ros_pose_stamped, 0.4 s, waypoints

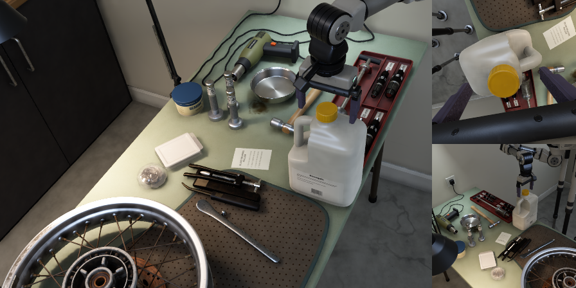R 480 305 267, 1 0 -100, 73 69 0, 110. Camera -254 632 1031, 69 -6 -72, -25 -96 -15
pose: {position: {x: 0.4798, y: 0.3054, z: 0.2671}, orientation: {x: 0.397, y: 0.918, z: 0.000, w: 0.005}}
gripper: {position: 0.1100}

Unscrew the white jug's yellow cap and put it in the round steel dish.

pose: {position: {x: 0.4797, y: 0.3060, z: 0.2671}, orientation: {x: 0.396, y: 0.918, z: 0.003, w: 0.004}}
gripper: {position: 0.0603}
